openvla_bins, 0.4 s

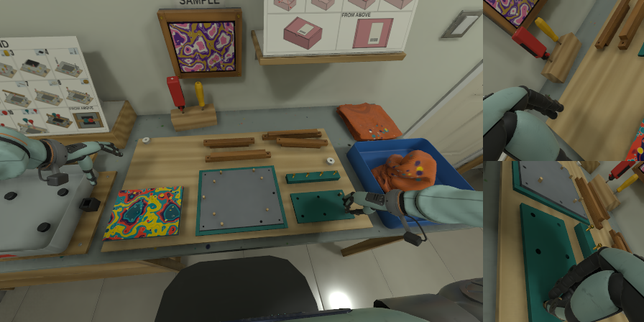R 339 153 552, -1 58 81, -77 -52 37, 0, tips 13 33 104, 18 44 105, 3 47 105. L -373 17 491, -1 58 81, -27 78 -56, 81, tips 13 10 103, 18 -89 104, 3 -90 105. Base. Camera 579, 1 -58 -81

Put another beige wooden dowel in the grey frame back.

94 116 127 129 118 116 0 128 129 127 128 128 128 129 126 128 128 128 128 128 128 128 255 128 128 128 128 128 128 128 128 128 128 128 128
